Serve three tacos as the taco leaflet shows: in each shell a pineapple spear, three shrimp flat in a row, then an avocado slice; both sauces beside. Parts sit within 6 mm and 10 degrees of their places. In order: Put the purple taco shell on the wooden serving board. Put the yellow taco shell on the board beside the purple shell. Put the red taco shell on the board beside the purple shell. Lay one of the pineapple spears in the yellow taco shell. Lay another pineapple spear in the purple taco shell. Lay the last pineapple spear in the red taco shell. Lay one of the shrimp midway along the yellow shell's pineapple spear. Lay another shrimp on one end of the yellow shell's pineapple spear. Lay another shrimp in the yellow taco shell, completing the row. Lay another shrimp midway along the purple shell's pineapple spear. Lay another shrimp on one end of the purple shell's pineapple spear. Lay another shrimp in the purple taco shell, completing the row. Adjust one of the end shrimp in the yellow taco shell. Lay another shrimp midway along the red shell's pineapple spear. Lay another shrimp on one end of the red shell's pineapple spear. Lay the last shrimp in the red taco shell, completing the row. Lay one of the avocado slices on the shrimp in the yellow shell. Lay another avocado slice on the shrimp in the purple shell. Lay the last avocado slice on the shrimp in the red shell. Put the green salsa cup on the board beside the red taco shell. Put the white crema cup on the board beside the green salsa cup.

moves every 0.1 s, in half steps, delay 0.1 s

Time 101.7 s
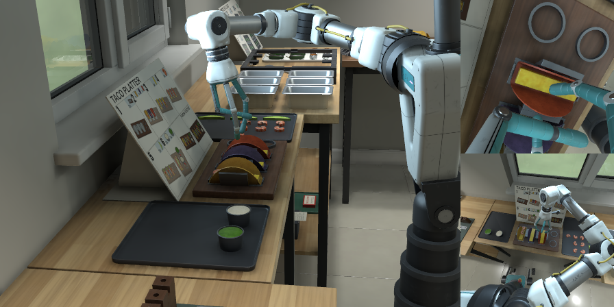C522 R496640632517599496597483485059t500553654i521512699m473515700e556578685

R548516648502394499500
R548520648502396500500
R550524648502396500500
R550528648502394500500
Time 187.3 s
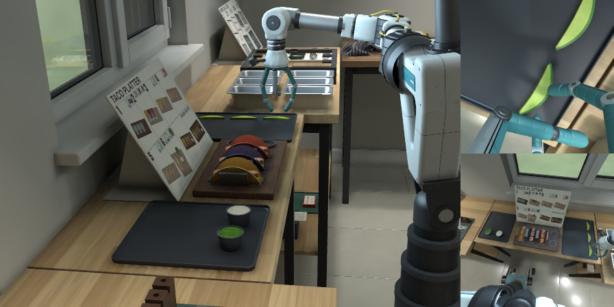C522 R530652717500600500522500597059t500550658i522513700m472516700e617588694

Rt500485516i511506500
Rt500483514
Rt500482514
Rt500482513
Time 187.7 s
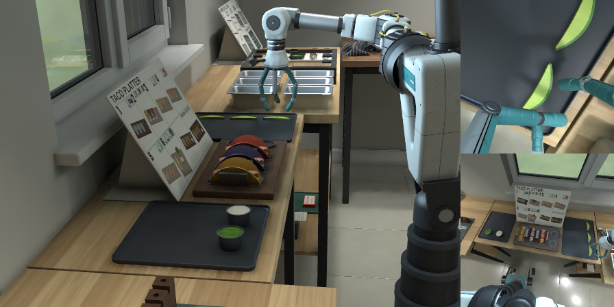C522 R530652717500600500522500597054t500526681i532518700m467519700e617588694

Rt500480512
Rt500480511
R500496498t500479510
Rt500481507
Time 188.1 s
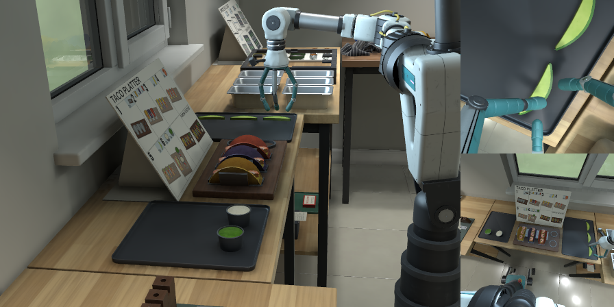C522 R530652717500600500522500597037t500500696i532518700m467519700e616588694

Rt500487504
Rt500493501
hold
hold
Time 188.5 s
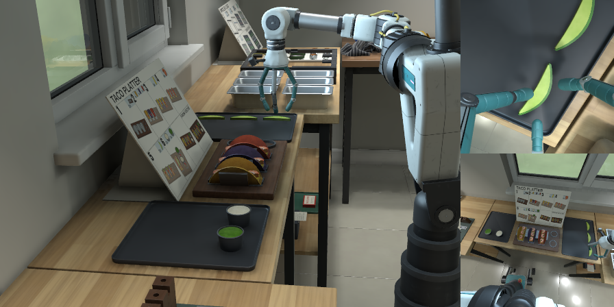C522 R530652717500600500522500597046t500487700i532518700m467519700e616588694

R503508497
R503518497
R503526497e502506500
R503528497500502500500e498510501
R503522497
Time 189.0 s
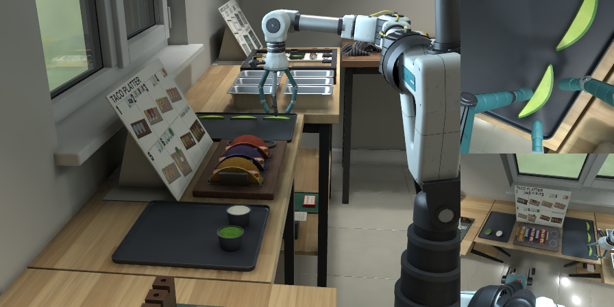C522 R530656717500600500523500597046t500487700i532518700m467519700e617588694

R503514497
R502506499
R500500498
hold
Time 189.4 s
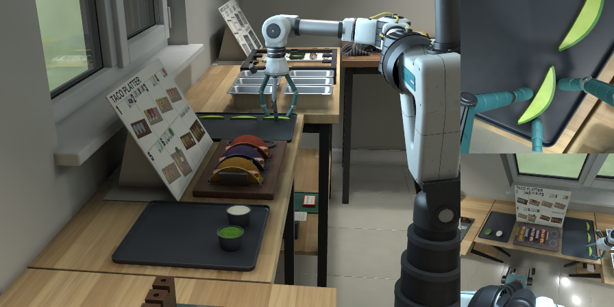C522 R530659716500600500523500597046t500487700i532518700m467519700e617589694

hold
Rt500502501i496498500m505498500
hold
Rt500503501i496498500
Rt500504500i496498500
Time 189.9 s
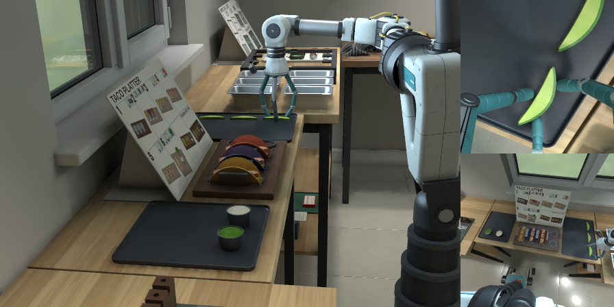C522 R530658716500600500523500597040t500488701i529517700m471517700e617589694

R502500499t500505499i496498500
Rt500506498i495497499m502499499
Rt500506498i495496499
Rt500506498m503498500
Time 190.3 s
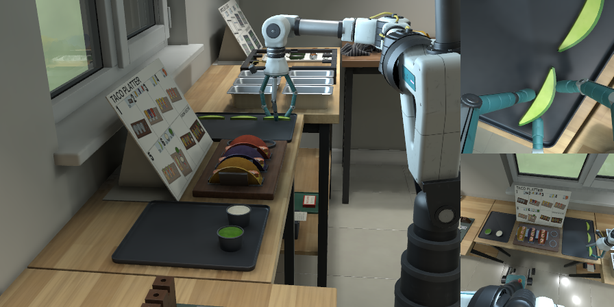C522 R530659716500600500523500597037t500491700i527517700m471518699e617589694

Ri496495499m503498500
hold
Ri496495499
hold
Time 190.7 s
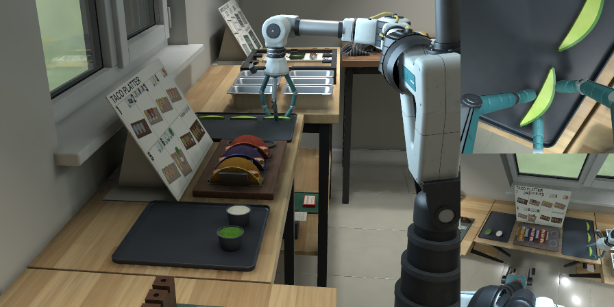C522 R530659716500600500523500597036t500491700i527516700m472518700e617589694

hold
R501472496
R500442492
R496406474t500503499
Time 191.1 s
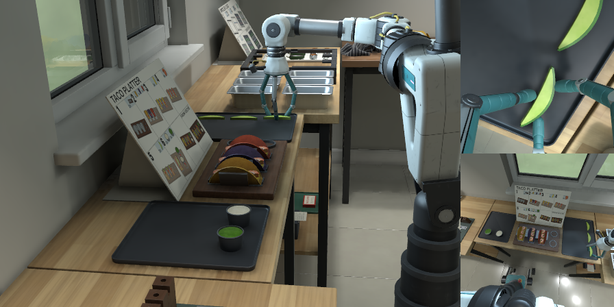C522 R530655716500600500523500597036t500492700i527515700m472518700e617589694

R490390450t500504499
R480406413498500500500t500505499
R470436377496498501500
R464468351494498501500i496496499
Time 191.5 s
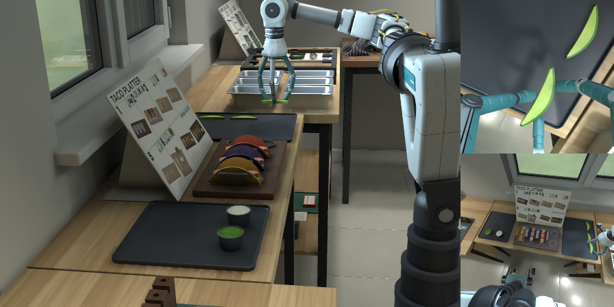C522 R526640704499600499523501597036t500492700i527515700m472518700e613587695

R460486336494500501500t500505498
R457494329492500500500
R458496325492500500500
R458498325492500500500
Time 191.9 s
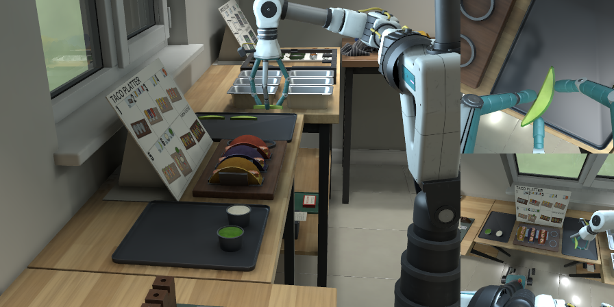C522 R518638675499600496523504597035t500492700i527515700m472519700e604585696

R458498327491500502500
R458498327491498502500e404490497
R460498328491498502500e396484489
R460498328491500502500e389480483
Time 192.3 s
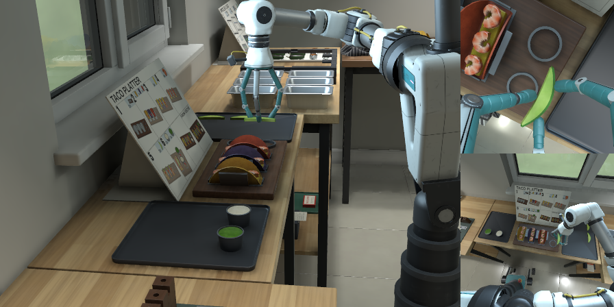C522 R510638645498600492522508597035t500492700i527515700m472519700e586583695

R460500328491500502500e381480473
R458500327e371478462
R458498327491500502500
R460498328
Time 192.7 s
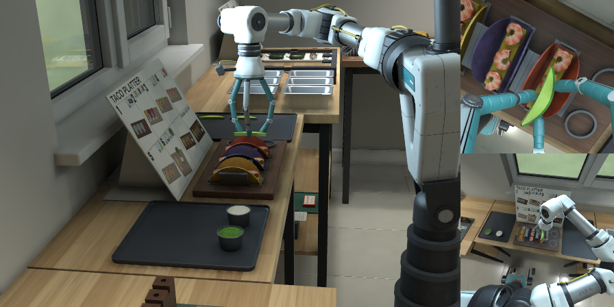C522 R502638615497599488522512597035t500492700i527515700m472519700e562579688

R461500332491500502500
R465500349e389488432
R471500374493498502500
R480496413
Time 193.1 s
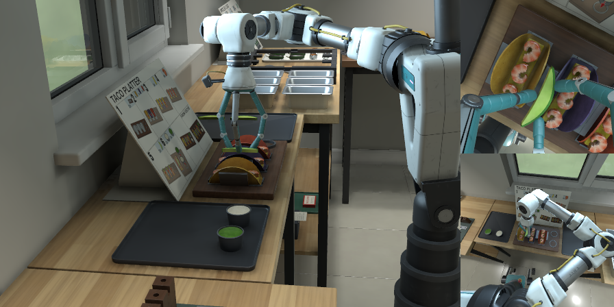C522 R495639588497599485522515596035t500492700i527515700m472519700e541576676

R490498448496500501500
R496498476
hold
hold
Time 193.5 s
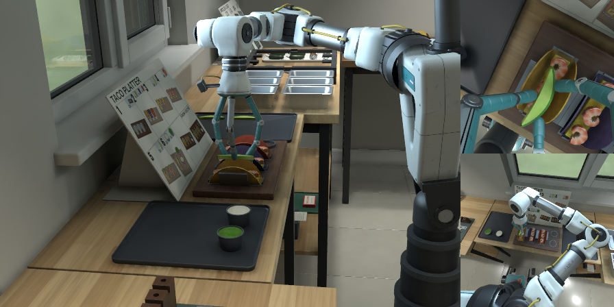C522 R493639582497599483522517596035t500492700i527515700m472519700e536576672

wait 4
R504498499
hold
hold
hold
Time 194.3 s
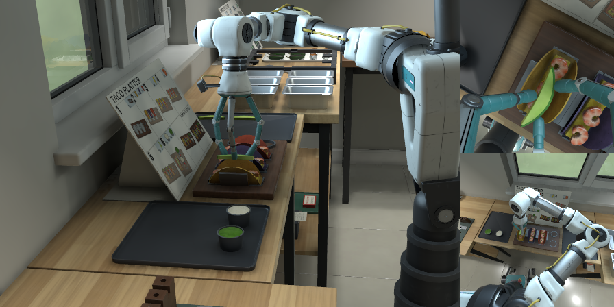C522 R494639582497598483522517596035t500492700i527515700m472519700e536576672

R499510498
R498524500
R498534500
R499536498
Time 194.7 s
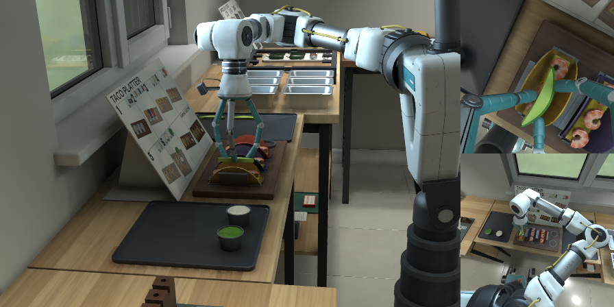C522 R493642582497598483522517596035t500492700i527515700m472519700e536578672

R500528498
R502518499
R502510499
hold
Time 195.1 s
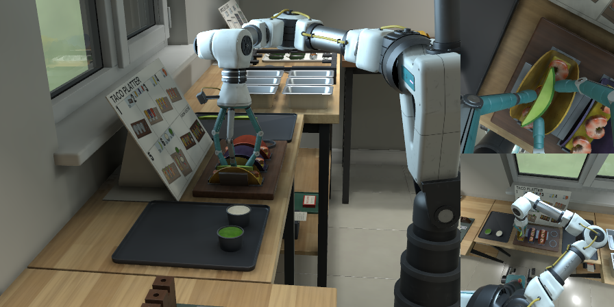C522 R493647582497598483522517596035t500492700i527515700m472519700e536580673

hold
hold
hold
Rt500498499i504502500m496502500
hold
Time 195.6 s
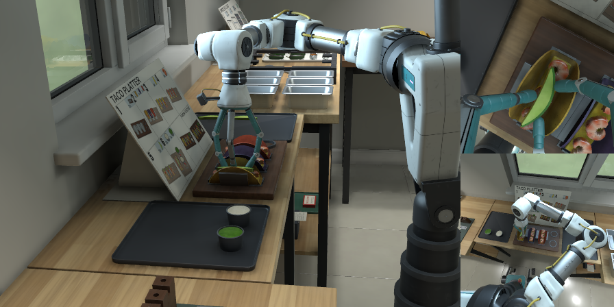C522 R493647582497598483522517596036t500492700i528515700m472519700e536580673

Ri504502500m496502500
Rt500496500i501501500m499500500
Rt500498501
Rm500499500
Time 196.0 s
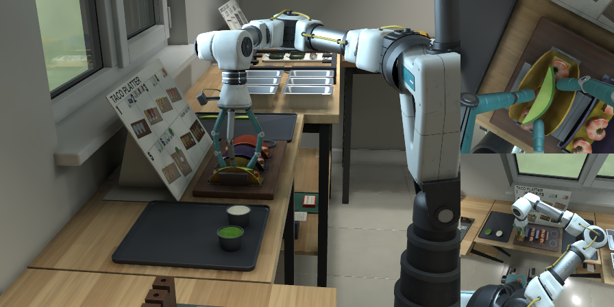C522 R493647582497598483522517596044t500488700i531517700m468520700e536580673

Rm499499500
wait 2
R501480496
R501464496
R503450497
R502450500
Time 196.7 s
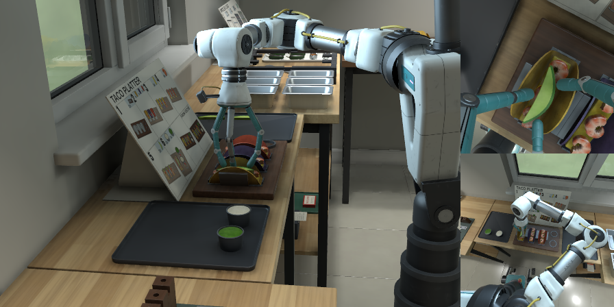C522 R493643582497598483522517596044t500489700i531517700m468519700e536578672

R502464511
R497482528502498500500e522490518
R493492564
R486496600504498499500
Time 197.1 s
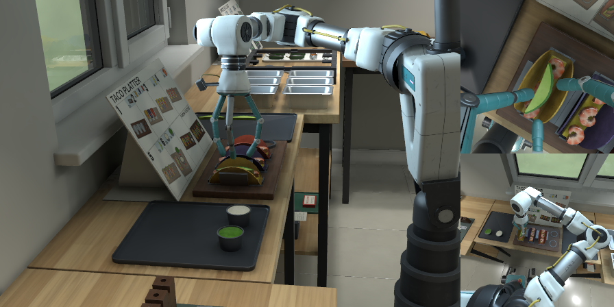C522 R493638585497599483521517596044t500489700i531517700m468519700e539576675

R484496632504498499500
R481498652506498499500
R479498662506498499500
R480498666508496500500e578510542
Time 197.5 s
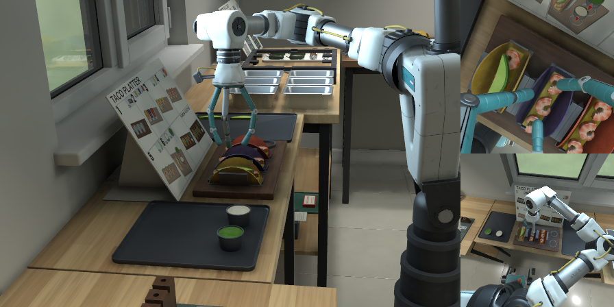C522 R489638608497599485520515597044t500489700i531517700m468519700e553579684

R478502666508496500500e570504534
R478506666508496500500
R478510666508498500500
R480514666508498500500
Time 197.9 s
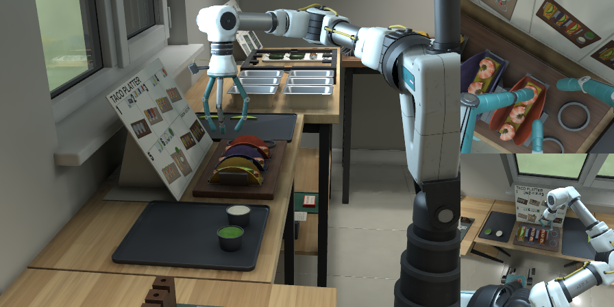C522 R485639638498599489518511598044t500489700i531517700m468519700e565580689

R478518666508496500500
R480520666508496500500
R478522666508496500500
R478524666508498500500
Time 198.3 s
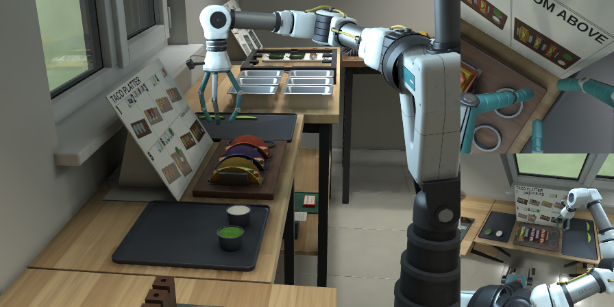C522 R482643668499600492516508598044t500489700i531517700m468519700e570582691

R478524667508498500500e484500496
R478524666508498500500e473498491
R478522666508496500500e465498485
R479520662508496500500
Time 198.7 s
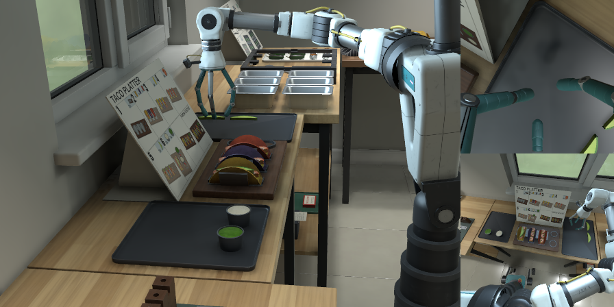C522 R478647697500600495514505599044t500489700i531517700m468519700e566582690

R483518644508496500500
R485514620508498502500
R491510580
R495504546506500501500
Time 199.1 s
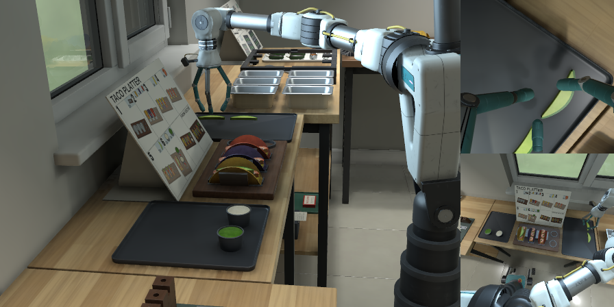C522 R475651722500600498513502599044t500489700i531517700m468519700e557582686

hold
R499498504
hold
hold
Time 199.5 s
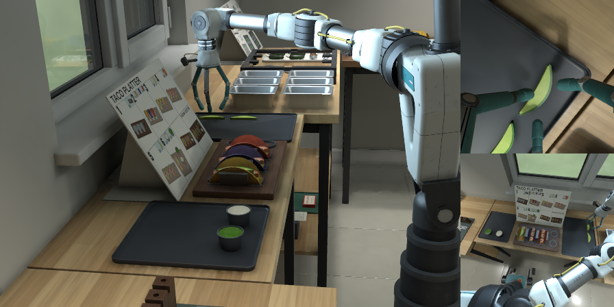C522 R474652727500600500512500599044t500489700i531517700m468519700e555582685

hold
Rt500498500i502502500
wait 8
R505508495
R507518496
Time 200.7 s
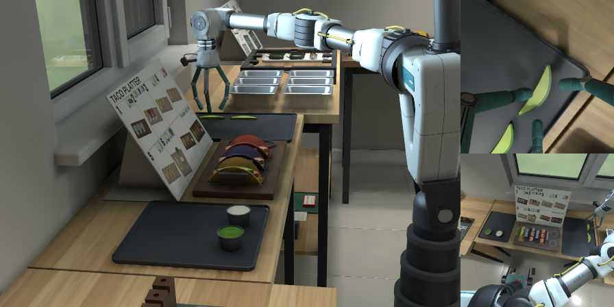C522 R474652727500600500512500599046t500487700i533519700m468519700e555582685

R507526496
R505528495
R503522495
R503514497
